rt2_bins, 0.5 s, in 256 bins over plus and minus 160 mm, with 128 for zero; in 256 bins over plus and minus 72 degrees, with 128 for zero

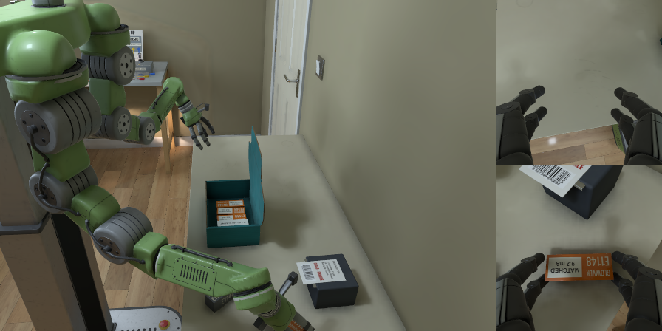R 538 -315 830, 38 32 -86, 65 -76 0, 101, tips 19 -60 147, 18 57 146, -18 57 147, -18 -56 146. L 342 552 906, 49 -9 -86, -17 -99 0, 104, tips 18 61 147, 18 -60 147, -18 -60 146, -18 60 147. Base. Camera 379 -878 1604, 9 86 -50, 100 -9 2

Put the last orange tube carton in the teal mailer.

0 128 129 126 128 128 128 97 128 134 129 128 121 129 128 121 129 128 134 129 128 128 128 128 128 128 43 128 128 128 128 128 128 128 128 128 128 128 128 128 128 128
